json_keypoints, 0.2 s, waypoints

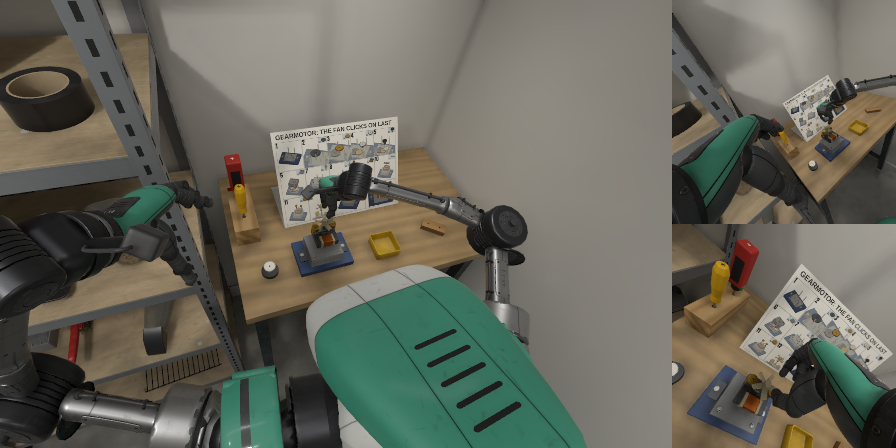R 535 -10 190, -1 0 -100, 99 14 -1, 11, tips 16 27 123, 16 62 123, 6 44 73, -10 40 65, -21 39 59. L 278 255 457, 14 -37 -92, -96 17 -22, 96, tips 15 12 123, 21 -106 124, 4 -106 125, -12 -107 122, -28 -104 102. Base. Camera -25 159 850, 59 -21 -77, -21 -97 11
{"right": {"points": [535.7, -9.6, 310.3, 519.5, -11.9, 190.4, 550.1, -7.7, 190.2], "thumb": [16.0, 27.0, 122.9], "index": [16.2, 62.2, 123.4], "middle": [6.1, 43.5, 73.1], "ring": [-9.8, 40.2, 64.6], "little": [-21.5, 38.9, 58.8]}, "left": {"points": [261.0, 298.8, 567.6, 222.3, 264.7, 444.7, 333.8, 245.1, 469.8], "thumb": [15.1, 12.0, 123.1], "index": [21.1, -105.7, 124.2], "middle": [4.0, -106.2, 125.3], "ring": [-12.5, -106.9, 121.6], "little": [-28.1, -104.4, 102.2]}, "base": [0.0, 0.0, 0.000]}

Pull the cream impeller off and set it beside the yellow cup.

{"right": {"points": [538.6, -5.9, 286.3, 518.9, -8.1, 166.3, 558.4, -2.7, 166.4], "thumb": [15.3, 20.8, 124.2], "index": [14.9, 72.2, 125.0], "middle": [6.1, 43.3, 74.6], "ring": [-9.9, 40.2, 65.8], "little": [-21.5, 39.2, 59.5]}, "left": {"points": [260.5, 298.2, 567.9, 221.8, 264.2, 444.9, 333.4, 244.4, 470.1]}}
